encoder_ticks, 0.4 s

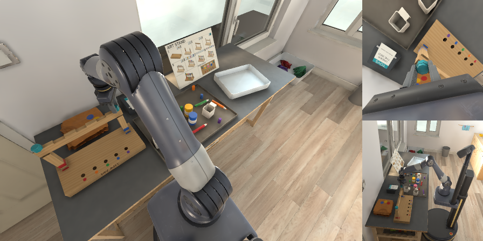R joints -14 44 67 0 69 131, 581 127 230, 0 0 -100, -89 46 0, 30. Torso joints 527. Base. Camera 4 115 784, 51 -31 -80, -52 -86 0
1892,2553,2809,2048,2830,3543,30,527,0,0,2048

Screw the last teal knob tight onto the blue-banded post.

1891,2555,2805,2047,2833,3641,22,527,0,0,2048
